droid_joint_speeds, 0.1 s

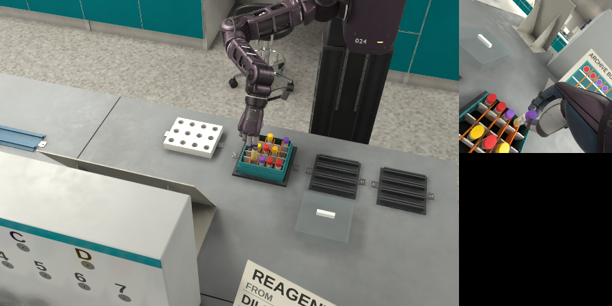R joints 63 69 -60 100 57 -67 42, 537 -349 120, 0 0 -100, 98 -18 0, 11, tips 13 26 104, 19 50 105, 5 48 105, -9 36 47, -18 35 43. Torso joints 667. Base. Camera 1581 -300 1158, -69 -8 -72, -11 99 -1

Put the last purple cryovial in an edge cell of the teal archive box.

[-0.03, 0.00, -0.01, -0.03, -0.01, 0.04, -0.01, 1.00, 0.000, 0.000, 0.000, 0.000, 0.000, 0.000, 0.000, 0.000, 0.000, 0.000, 0.000, 0.000, 0.000, 0.000, 0.000, 0.000, 0.000, 0.000, 0.00]
